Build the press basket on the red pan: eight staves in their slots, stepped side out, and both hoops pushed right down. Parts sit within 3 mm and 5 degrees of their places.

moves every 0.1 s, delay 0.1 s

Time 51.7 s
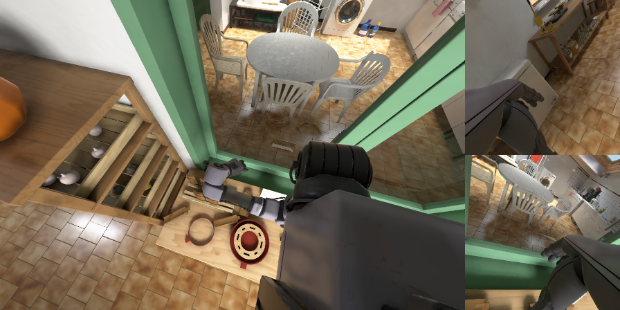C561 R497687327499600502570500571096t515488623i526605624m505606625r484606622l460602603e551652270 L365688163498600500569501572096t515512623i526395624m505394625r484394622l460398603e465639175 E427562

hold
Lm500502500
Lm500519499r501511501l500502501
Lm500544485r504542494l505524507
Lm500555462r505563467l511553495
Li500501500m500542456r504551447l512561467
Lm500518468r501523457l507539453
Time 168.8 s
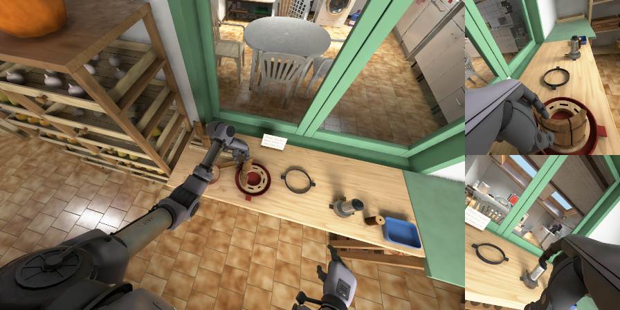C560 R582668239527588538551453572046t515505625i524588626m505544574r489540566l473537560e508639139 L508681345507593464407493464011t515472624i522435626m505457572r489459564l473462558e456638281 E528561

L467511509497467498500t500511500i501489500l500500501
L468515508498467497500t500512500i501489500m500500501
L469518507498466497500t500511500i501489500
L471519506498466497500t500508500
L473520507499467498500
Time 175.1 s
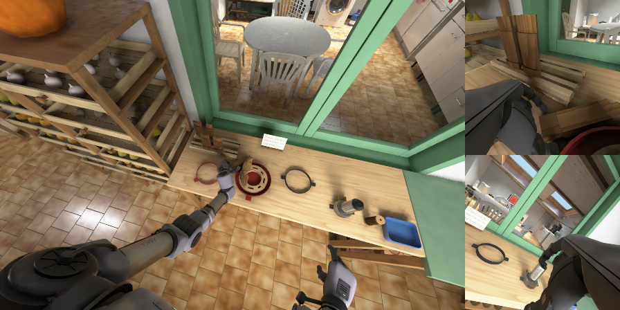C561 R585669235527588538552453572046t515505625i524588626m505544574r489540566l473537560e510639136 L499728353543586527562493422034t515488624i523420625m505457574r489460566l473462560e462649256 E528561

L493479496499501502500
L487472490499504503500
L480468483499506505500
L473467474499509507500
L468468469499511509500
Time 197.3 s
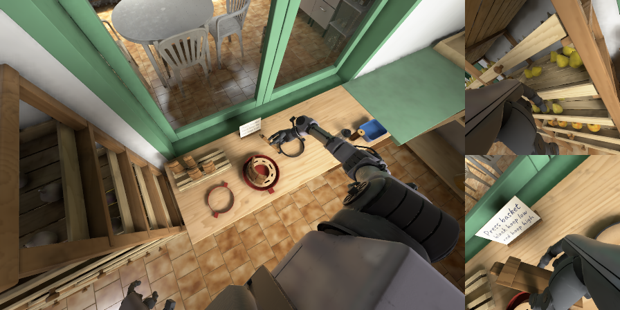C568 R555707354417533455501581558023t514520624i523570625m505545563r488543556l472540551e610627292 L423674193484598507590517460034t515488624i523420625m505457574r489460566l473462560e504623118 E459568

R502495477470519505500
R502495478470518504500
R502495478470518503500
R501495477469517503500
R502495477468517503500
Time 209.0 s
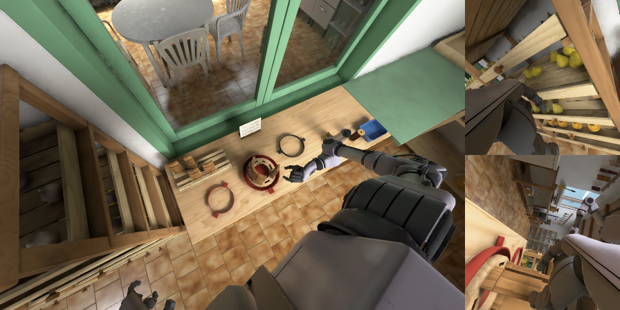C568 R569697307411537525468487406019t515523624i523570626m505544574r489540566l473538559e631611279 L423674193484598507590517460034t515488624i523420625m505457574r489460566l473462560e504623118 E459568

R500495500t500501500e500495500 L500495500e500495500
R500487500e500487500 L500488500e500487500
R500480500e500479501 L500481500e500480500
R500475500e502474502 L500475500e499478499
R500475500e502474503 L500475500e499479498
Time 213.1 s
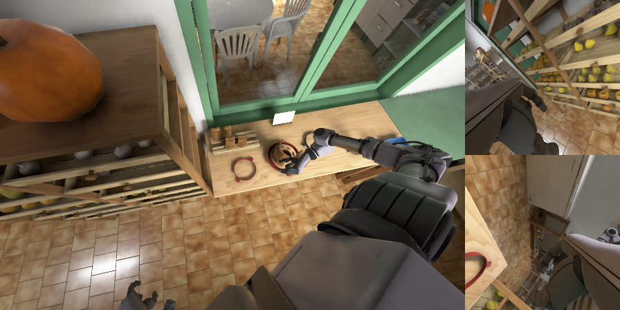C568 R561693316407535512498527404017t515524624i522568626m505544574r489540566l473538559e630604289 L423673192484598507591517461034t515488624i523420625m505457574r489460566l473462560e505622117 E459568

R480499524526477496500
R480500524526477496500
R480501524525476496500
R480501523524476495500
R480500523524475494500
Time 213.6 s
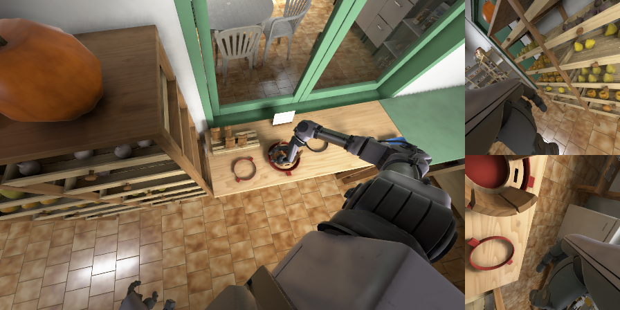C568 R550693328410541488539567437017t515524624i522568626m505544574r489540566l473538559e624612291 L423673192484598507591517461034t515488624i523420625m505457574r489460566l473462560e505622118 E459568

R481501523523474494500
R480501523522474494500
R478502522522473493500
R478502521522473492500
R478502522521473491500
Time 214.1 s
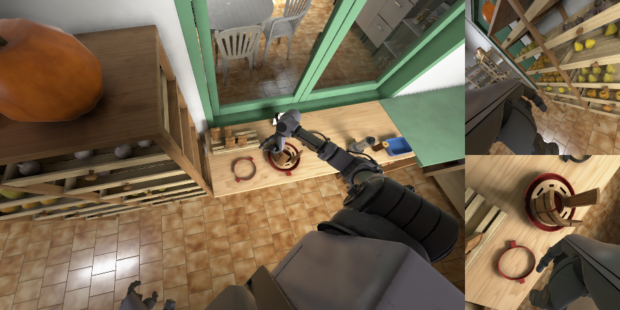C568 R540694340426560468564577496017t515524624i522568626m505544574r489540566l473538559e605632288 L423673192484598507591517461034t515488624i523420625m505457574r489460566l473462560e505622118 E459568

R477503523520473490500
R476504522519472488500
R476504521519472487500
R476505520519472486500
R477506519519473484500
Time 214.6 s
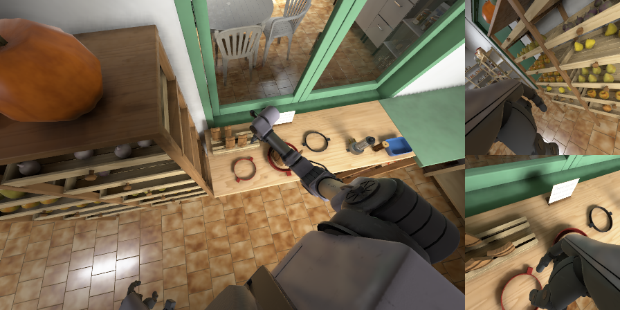C568 R529695353458584465562555556017t515524624i522568626m505544574r489540566l473538559e575646284 L423673192484598506591517461034t515488624i523420625m505457574r489460566l473462560e505622118 E459568

R478507517518474483500
R478508517518474482500
R480509516517476482500
R481511513516478482500
R484513510514481483500
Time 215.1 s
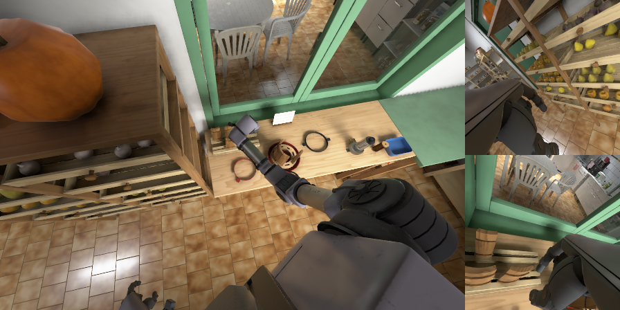C568 R518699365501599486535513593017t515524624i522568626m505544574r489540566l473538559e552649278 L423673192484598507591517461034t515488624i523420625m505457574r489460566l473462560e505622118 E459568

R489512507510487488500
R495509503506493494500
R499505501503496497500
R500503499
hold
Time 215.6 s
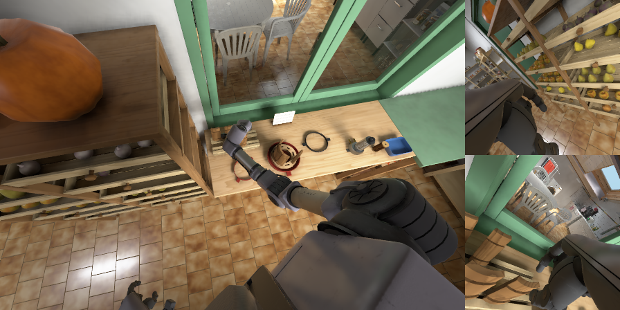C568 R514702369521598505515492599017t515524624i522568626m505544574r489540566l473538559e545648275 L423673192484598507591517461034t515488624i523420625m505457574r489460566l473462560e505622117 E459568

hold
hold
hold
R500503500
R500505501
R501509501
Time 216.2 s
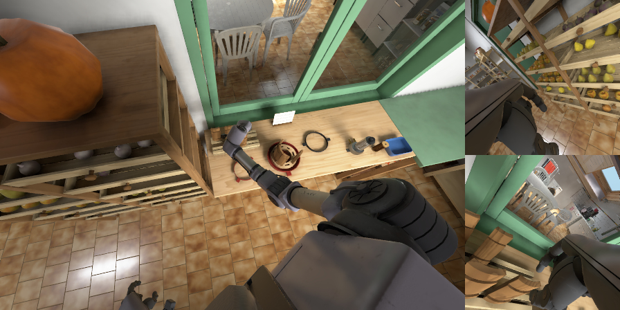C568 R514704369521598505514492599017t515524624i522568626m505544574r489540566l473538559e545648274 L423673192484598507591517461034t515488624i523420625m505457574r489460566l473462560e505622117 E459568

R501514502t500501500i500497500
R502516501i500498500
R501516501t500505499i500494498m500500499
R501514501t500501500i500498500m500499500
R501512501t500504500i500498500m500499500
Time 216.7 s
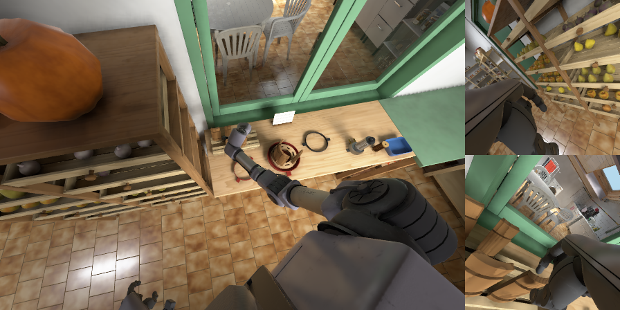C568 R515711370521598505514492599012t516527624i522564625m505544574r489540566l473538559e545648276 L423673192484598507591517461034t515488624i523420625m505457574r489460566l473462560e505622117 E459568

R501508500i500497501m500500501
R501504500t500504500i500495500
R500502500t499504500i499495500
Rt499504500i499494500
Rt500504500i500495500
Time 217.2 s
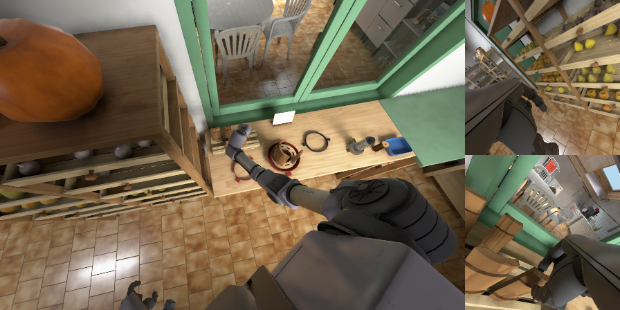C568 R515714370521598505514492599005t515531624i521559626m505543575r489540566l473538559e544648277 L423673192484598507591517461034t515488624i523420625m505457574r489460566l473462560e505622117 E459568

Rt500504500i499494500
Rt500504500
Rt501505498i500492497m500500499
Rt502512496i499486494m500500497r500500497l500500498
Rt502518493i498481490
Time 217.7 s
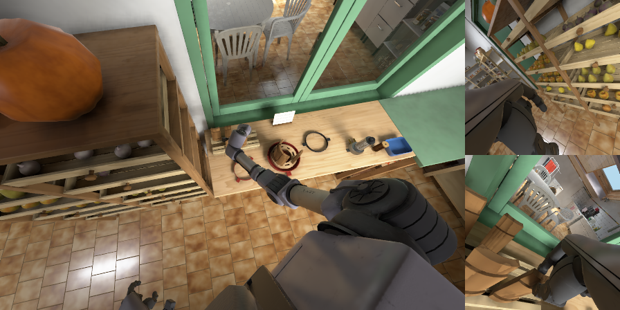C568 R515714370521598505514492599000t515533624i521554626m505544574r489540566l473538559e544648277 L423673192484598507591517461034t515488624i523420625m505457574r489460566l473462560e505622117 E459568

Ri499483491m500500497r500500497l500500497
Rt503519493i498482492m500500497r500500497
R500497500m500500497l500500498
R500494500t504518494m500500497r500500497l500500498
R501488498
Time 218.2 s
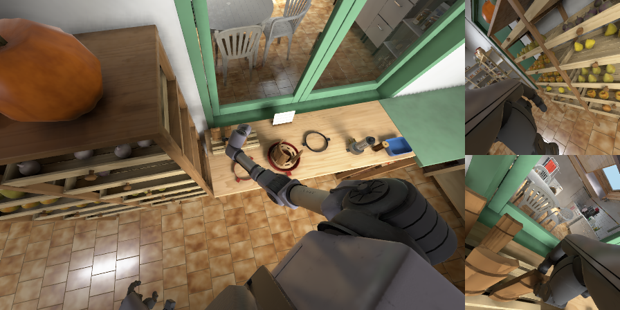C568 R515714370521598505514492599000t514535624i521553626m505544569r489540561l473538556e545648277 L423673192484598507591517461034t515488624i523420625m505457574r489460566l473462560e505622117 E459568

R502482494m500500497r500501497l500501498
R506479484
R511480473499500500500m500500497r500501498l500501498
R521484463
R530489458t505518494m500501497r500501498l500501498
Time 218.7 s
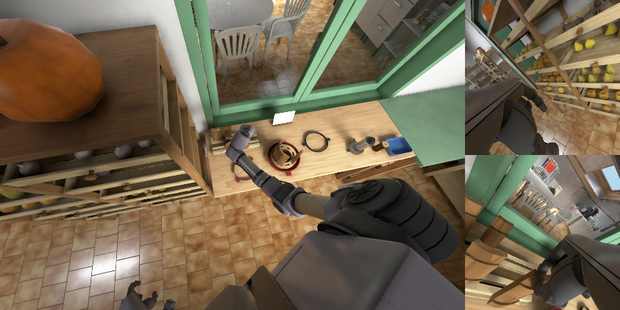C568 R519704361520598504514493599000t513535624i521553626m505544565r488542557l473539553e550651269 L423673192484599507591517461034t515488624i523420625m505457574r489460566l473462560e505622117 E459568

R539494457
R542497461
R546498464
R548500466500501500500
R550501468
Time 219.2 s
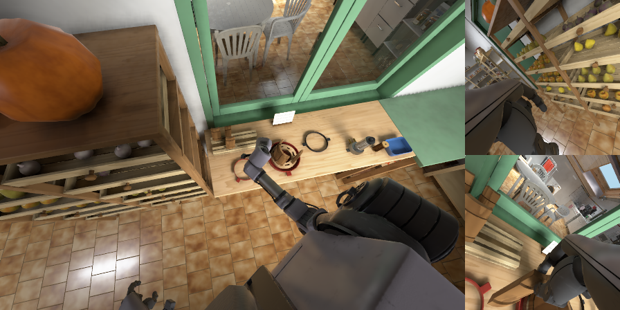C568 R541701339520598505514492599000t513535624i521553626m505545563r488542555l472540551e571652247 L423673192484599507591517461034t515487624i523420625m505457574r489460566l473462560e505622117 E459568

R550502471
R552503474
R554504476t506518494i498481491r500501500l500501500
R555504483
R554505490
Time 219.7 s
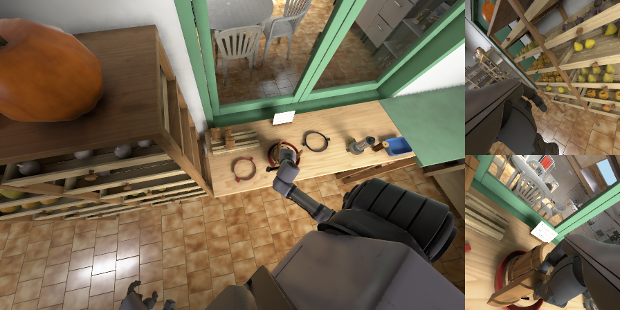C568 R570703325520598504515492599000t513535624i521553626m505545563r488543555l472540551e603640236 L423673192484599507591517461034t515487624i523420625m505457574r489460566l473462560e505622117 E459568

R546505502
R538506511
R524504513
R511502510
R503501505
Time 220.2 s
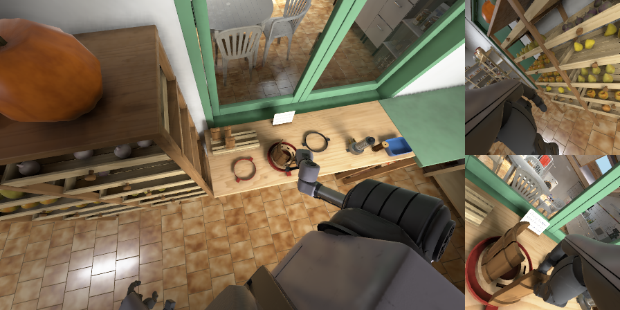C568 R590705327520598504515493599000t513535624i521553626m505545563r488543555l472540551e625624245 L423673192484599507591517461034t515488624i523420625m505457574r489460566l473462560e505622117 E459568

hold
hold
Rt507518494
R500500501
R500500502501502500500
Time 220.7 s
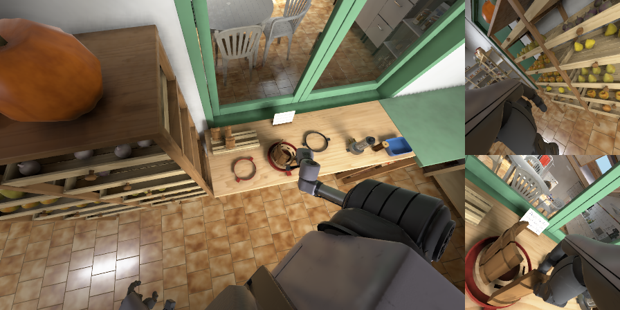C568 R590705328520598504515493599000t514535624i521553626m505545563r488543555l472540551e626624247 L423673192484598507591517461034t515488624i523420625m505457574r489460566l473462560e505622117 E459568

R499500503502504500500
R498501504503505500500
R498501505503505500500
R499501505503506500500
R499501505
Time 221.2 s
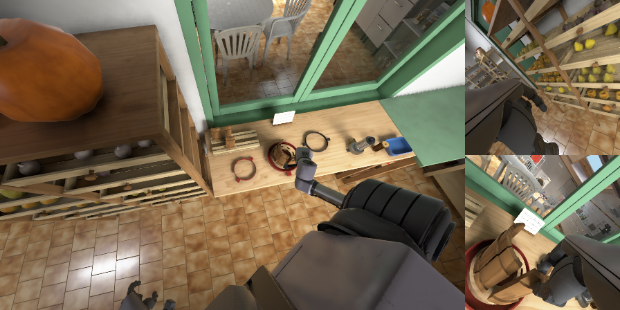C568 R590706331520598507523488597000t515535624i521553626m505545563r488543555l472540551e623627246 L423673192484598507591517461034t515488624i523420625m505457574r489460566l473462560e505622117 E459568

R498501505501502500500
R499501506
R499501505
R499502505
R499503504
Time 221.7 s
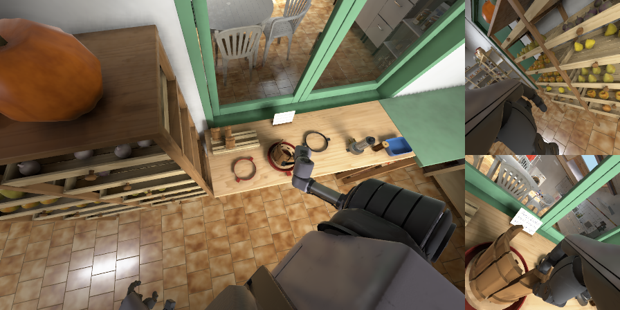C568 R589707333521598508526487596000t515535624i521553626m505545563r488543555l472540551e620630247 L423673192484598507591517461034t515488624i523420625m505457574r489460566l473462560e505622117 E459568

R500504502
R500504500
R500504500
R500505500
R500507499
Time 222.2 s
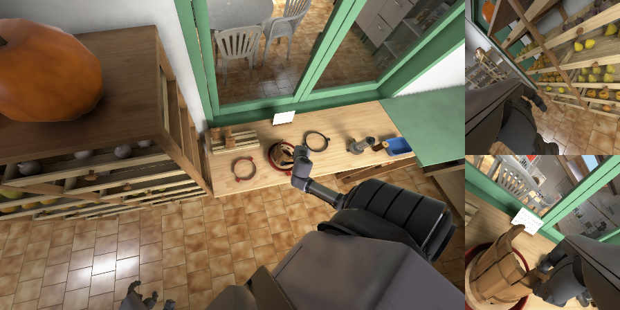C568 R589709334521597508526487596000t515535624i521553626m505545563r488543555l472540551e618631248 L423673192484598507591517461034t515488624i523420625m505457574r489460566l473462560e505622117 E459568

R500499499
hold
hold
hold
hold
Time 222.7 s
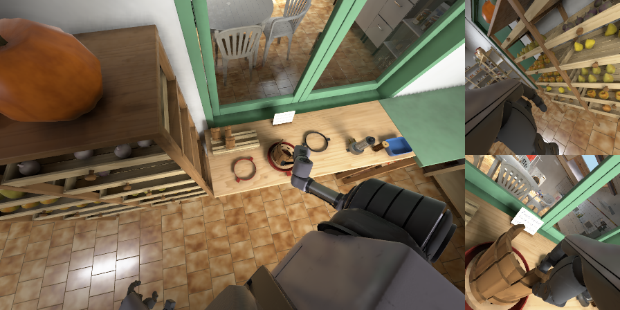C568 R589708334521598508526487596000t515534624i521553626m505545563r488543555l472540551e619631248 L423673192484598507591517461034t515488624i523420625m505457574r489460566l473462560e505622117 E459568

hold
R500499500
R500498499
R501497498
R501496497500499500500
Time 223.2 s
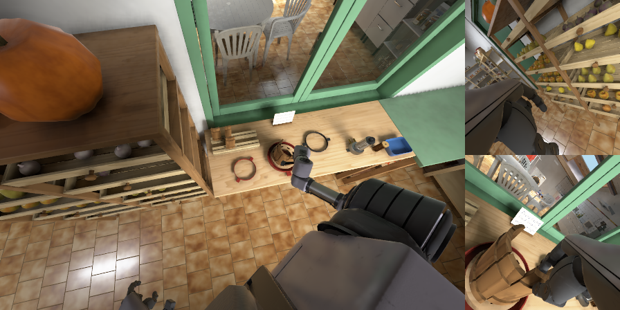C568 R589708334521598508526487596000t515534624i521553626m505545563r488543555l472540551e619631248 L423673192484598507591517461034t515488624i523420625m505457574r489460566l473462560e505622117 E459568

R501496495500498499500
R501497494499497499500
R501498494
R501498496500499500500
R500498498500499500500
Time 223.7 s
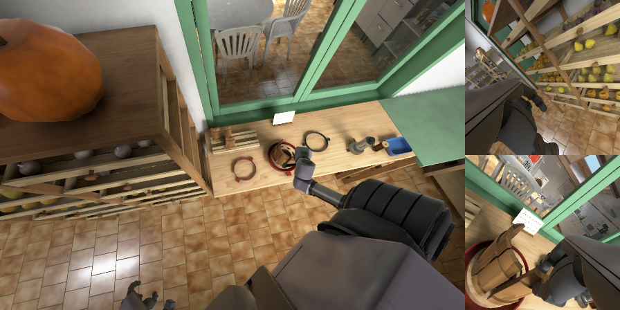C568 R589706331521597508523487597000t515534624i521553626m505545563r488543555l472540551e621628246 L423673192484598507591517461034t515488624i523420625m505457574r489460566l473462560e505622117 E459568

R500499500
hold
hold
hold
R499501502500499500500
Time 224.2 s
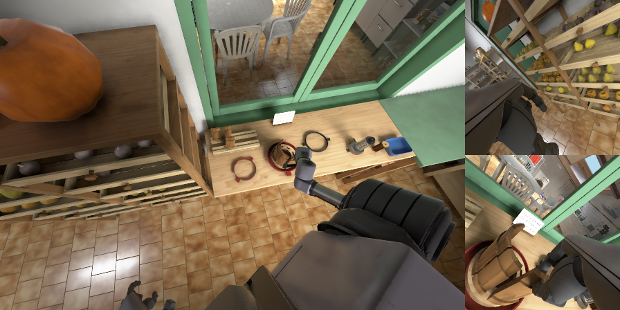C568 R589706331521597508522487597000t515534624i521553626m505545563r488543555l472540551e622628246 L423673192484598507591517461034t515488624i523420625m505457574r489460566l473462560e505622117 E459568

R499501504500498500500
R499501505500498500500
R499502505500498500500
R498502505500497500500
R499502503
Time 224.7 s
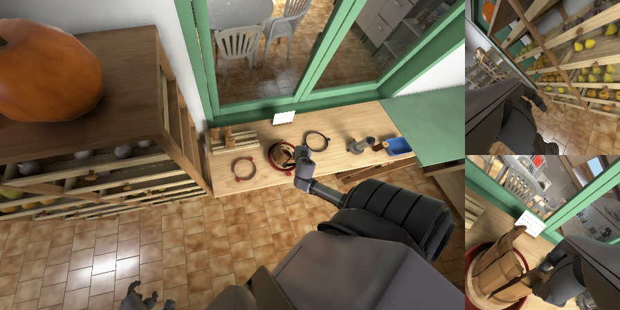C568 R589707333521597509518487597000t515534624i521553626m505545563r488543555l472540551e621628247 L423673192484598507591517461034t515488624i523420625m505457574r489460566l473462560e505622117 E459568

R500503501
R500504500
R500504500t504519493i498482491
R500504500
R500505500
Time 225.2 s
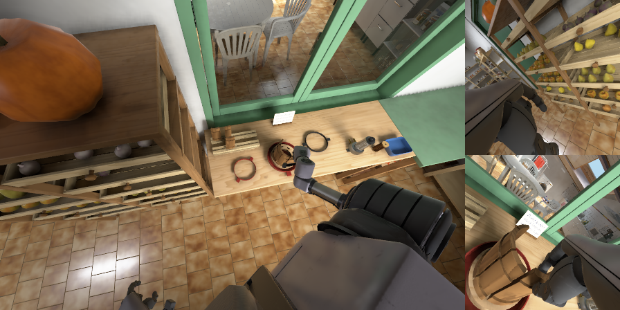C568 R589709334521597509517487598000t514535624i521553626m505545563r488543555l472540551e620629248 L423673192484598507591517461034t515488624i523420625m505457574r489460566l473462560e505622117 E459568

R500505500
R500506500
R500506500
R500506500
R500505500
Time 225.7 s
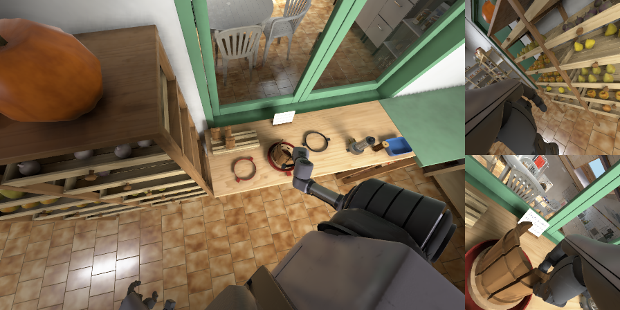C568 R589712334521597509517487598000t514535624i521553626m505545563r488543555l472540551e618631247 L423673192484598507591517461034t515488624i523420625m505457574r489460566l473462560e505622117 E459568

R500504500
R500502500
R500501500
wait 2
Rt503511496i499489495
R500500500t501502499i500498499
R500499500t500499500i500501500
R500498500
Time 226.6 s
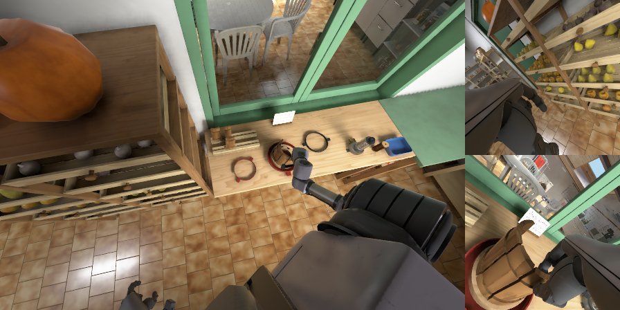C568 R589714334521597509517487598000t514535624i521554626m505545563r488543555l472540551e617632247 L423673192484598507591517461034t515488624i523420625m505457574r489460566l473462560e505622117 E459568

R500496500t500499500
R499493500i500500499
R498487500t500496500i500504500
R495481500499500500500t501492500i501511500m500499505r500498504l500498503
R488477503t501490500i501513500m500499506r500497506l501498505
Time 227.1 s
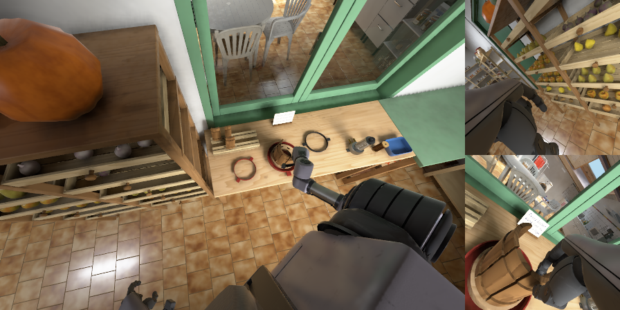C568 R588710334521597509517487598004t514532624i521557625m505545563r488543555l472540551e619630247 L423673192484598507591517461034t515488624i523420625m505457574r489460566l473462560e505622117 E459568

R477476507499500501500t501494500i501509500m500500506r500498507l501498506
R463481512499499503500t500498500i500503500m500500506r500499506l500499505
R452487516499499503500t500501500m500500505r500499504
R445492519499500503500m500500504r500500503l500500502
R444495520499500504500m500500502r500500502
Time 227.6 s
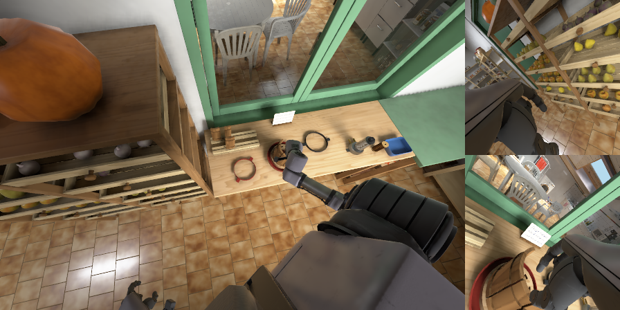C568 R573699339518598507517490598017t515524624i522568626m505544572r489540564l473538558e612637250 L423673192484598507591517461034t515488624i523420625m505457574r489460566l473462560e505622118 E459568

R444497521499499504500
R444498521499499503500
R444500520499499503500
R443500520499500504500
R445501520499500504500
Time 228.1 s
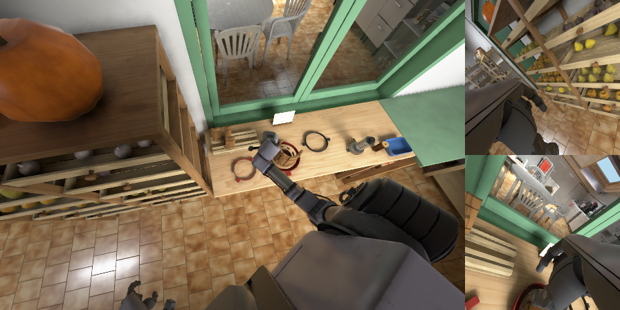C568 R541698350511599505516493598016t515524624i522568626m505544574r489540566l473538559e578651256 L423673192484598507591517461034t515488624i523420625m505457574r489460566l473462560e505622118 E459568

R444502521499499504500
R444504521499499504500
R445506520499499504500
R451508518500500504500
R458510515500500503500
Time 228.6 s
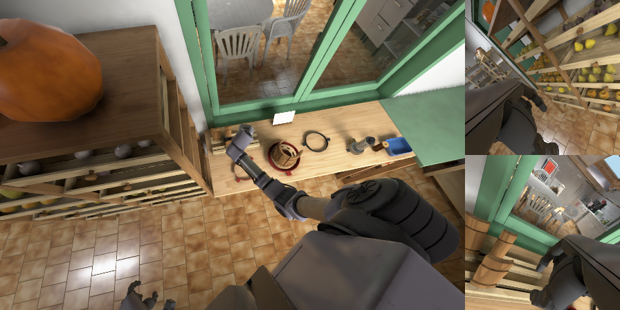C568 R510700361504600503516497599016t515524624i522568626m505544574r489540566l473538559e549651267 L423673192484598507591517461034t515488624i523420625m505457574r489460566l473462560e505622118 E459568

R471508510500500502500
R485505505500500502500
R494504502
hold
hold
